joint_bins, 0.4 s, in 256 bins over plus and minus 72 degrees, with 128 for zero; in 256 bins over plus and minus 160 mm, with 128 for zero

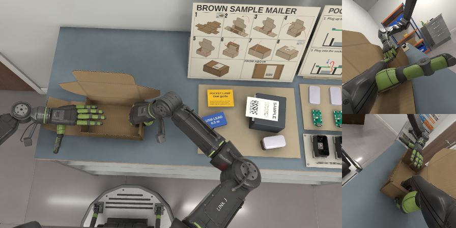R joints 51 42 -62 98 85 -67 -44, 438 -119 37, 1 -5 -100, 5 100 -5, 3, tips 16 42 121, 22 61 125, 4 61 124, -12 62 121, -28 80 109. L joints 40 44 -61 82 130 -54 -88, 431 100 9, -3 -52 -86, -5 86 -51, 96, tips 122 0 35, 26 -144 97, 5 -153 102, -17 -144 97, -35 -125 84. Torso joints 418. Base. Camera 163 -228 1014, 31 1 -95, 2 -100 0

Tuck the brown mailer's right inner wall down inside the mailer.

128 128 128 128 128 128 128 0 128 128 128 128 128 128 128 128 128 128 128 128 128 128 128 128 127 127 129 127 130 130 255 128 128 128 128 128 128 128 128 128 128 128 128 128 128 128 128 128 128 128
